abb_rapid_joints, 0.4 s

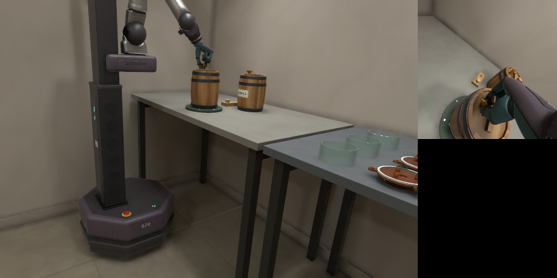R joints 74 13 24 132 64 26 -108, 346 -208 1019, 0 1 -100, 100 -1 0, 1, tips 15 35 124, 16 57 126, 6 45 63, -11 43 56, -22 41 51. Torso joints 748. Base. Camera -486 -1409 1073, 57 76 -29, 81 -58 6
MoveAbsJ [74.4,12.8,23.7,131.5,64.2,26.2,-107.9], vmax, fine, tool0;
g_MoveTo 1.2;
Set_thumb [15.5,34.8,124.2];
Set_index [15.8,57.1,125.7];
Set_middle [6.4,45.0,63.3];
Set_ring [-10.6,42.9,56.4];
Set_little [-21.9,41.4,51.2];
Set_torso [748.2];
Set_base [0.0,0.0,0.0];

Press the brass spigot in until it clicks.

MoveAbsJ [74.4,12.6,23.5,131.5,63.7,26.5,-107.6], vmax, fine, tool0;
g_MoveTo 0.0;
Set_thumb [17.4,51.9,118.1];
Set_index [18.9,39.2,118.7];
Set_middle [6.4,45.1,63.7];
Set_ring [-10.3,42.7,56.5];
Set_little [-21.4,41.2,51.8];
Set_base [-0.1,-0.2,0.0];
